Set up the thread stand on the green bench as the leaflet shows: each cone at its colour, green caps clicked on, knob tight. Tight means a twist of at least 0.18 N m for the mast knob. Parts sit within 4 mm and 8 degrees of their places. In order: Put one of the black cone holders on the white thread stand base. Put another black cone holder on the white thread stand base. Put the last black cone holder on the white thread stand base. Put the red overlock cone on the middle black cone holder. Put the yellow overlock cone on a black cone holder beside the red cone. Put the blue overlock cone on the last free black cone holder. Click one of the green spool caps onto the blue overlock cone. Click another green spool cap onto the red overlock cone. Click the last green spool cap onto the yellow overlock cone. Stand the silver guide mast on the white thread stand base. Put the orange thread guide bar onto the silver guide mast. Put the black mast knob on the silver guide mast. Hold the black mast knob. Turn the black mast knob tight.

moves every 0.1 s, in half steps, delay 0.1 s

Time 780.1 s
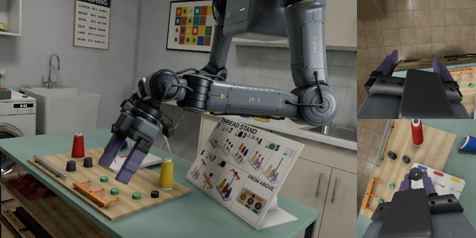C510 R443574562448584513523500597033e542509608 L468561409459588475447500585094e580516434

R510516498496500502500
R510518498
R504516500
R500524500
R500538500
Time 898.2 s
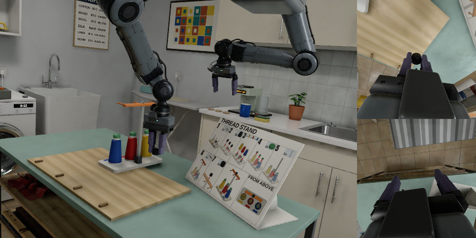C510 R559531624519596522578500437094e628486568 L487576508500600500591500459027e459466450

L492438521499538499500
L493440525499538499500
L494442529500536500500
L490446533500536500500
L488450538499536499500
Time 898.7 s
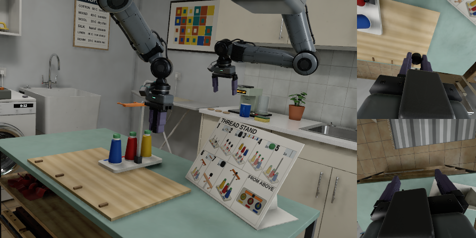C510 R559531624519596522578499437094e628486568 L485559514500600501571501430027e452457455

L488456543500536500500
L486460547500536500500
L483464553499536501500
L481468557499536501500
L482476561500536500500
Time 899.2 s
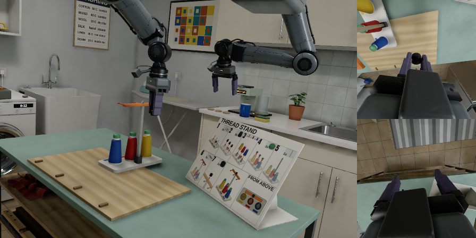C510 R559531624519596523578500437094e628486568 L481547527500600500542500409027e448451467

L481480563500536500500
L478482568500536500500e501476561
L477484571500536500500e503474564
L477484577500536500500
L475482581500536500500
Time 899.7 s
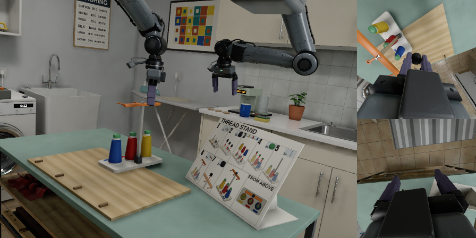C510 R559531624519596523578500437094e628486568 L476541545500600500509500400027e448445483

L474482585500534500500
L474482579501530501500
L481486563503522500500
L486490542501512499500
L492496521500506500500
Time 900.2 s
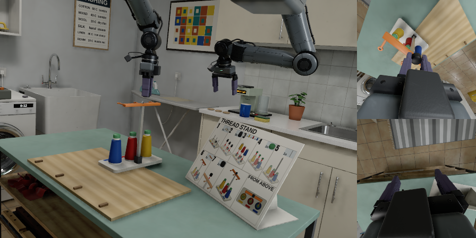C510 R559531624519596523578500437094e628486568 L469537566500600500479500402027e454439500

L498498507
hold
hold
L493512501
L486524502
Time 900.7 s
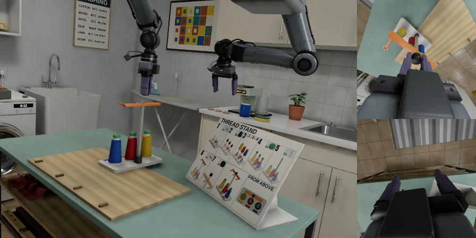C510 R559531624519596522578500437094e628486568 L468536569500600500476500403027e455439503

L489526502
L494520502
L499516501
L500514500
L500514500
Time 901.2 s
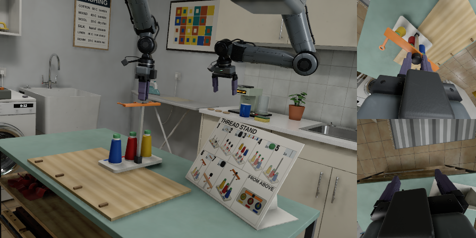C510 R559531624519596523578500437094e628486568 L466542569500600500476500403027e457441504

L500512500
hold
hold
L500502500500540500500
L500502500500580500500
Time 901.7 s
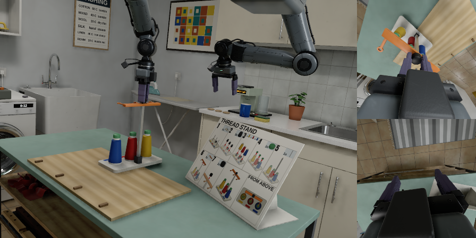C510 R559531624519596523578500437094e628486568 L466544569500600500476500403027e457442504

L501502499500594500500
L501502499500596500500
L500502500500598500500e499464514
L500502500500596500500
L501502499500596500500
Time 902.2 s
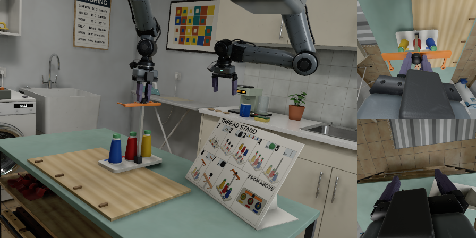C510 R559531624519596523578500437094e628486568 L466544569500600500407500462027e457433509

L501500499501596499500
L500500500501596499500
L500500500500596500500
L501500501500594500500e506482513
L500500500500588500500e501492501
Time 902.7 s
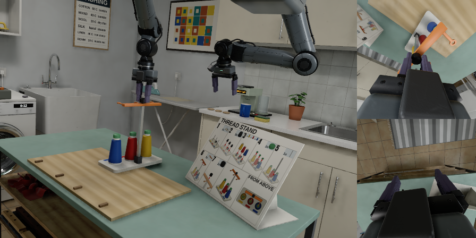C510 R559531624519596522578500437094e628486568 L466544569500600500409500542027e458427512

L500500500500556500500
hold
hold
hold
L500500500500500500511
hold
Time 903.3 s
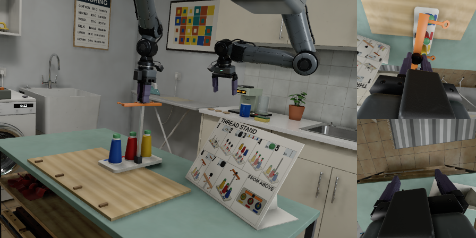C510 R559531624519596522578499437094e628486568 L466544569500600500435500576027e458425513

hold
hold
hold
hold
L500500500500478500500
L500500500500438500500
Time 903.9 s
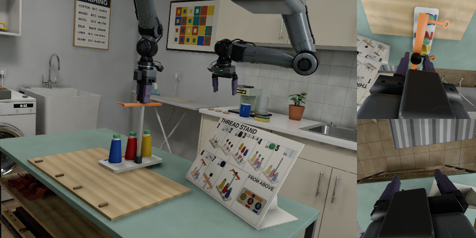C510 R559531624519596522578500437094e628486568 L466544569500600500435500576038e458425513

L500500500500410500500
L500500500500402500500
L500500500500402500500
L501500499500402500500
L499500499500402500500
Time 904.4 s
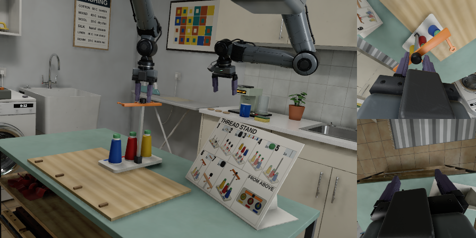C510 R559531624519596522578500437094e628486568 L466544569500600500400500498038e457434508

L500500500500402500500
L500502500500404500500
L500502500500402500500
L500500500500402500500
L500500500500402500500
